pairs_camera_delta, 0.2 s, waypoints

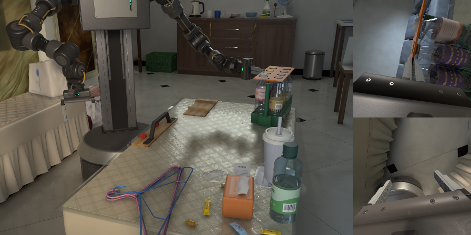R -427 -3 1454, 1 94 34, -96 11 -26, 110. L 437 -236 1691, 62 26 -74, 1 94 34, 5. Base. Camera 584, -1 -94 -34

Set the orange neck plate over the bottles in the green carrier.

R: position x=+0 y=+0 z=+0 | L: position x=+0 y=+11 z=+4 rotation rx=-0.1 ry=+0.0 rz=-0.1 grip=-5 | base forward=+0 left=+0 turn_left=+0.0
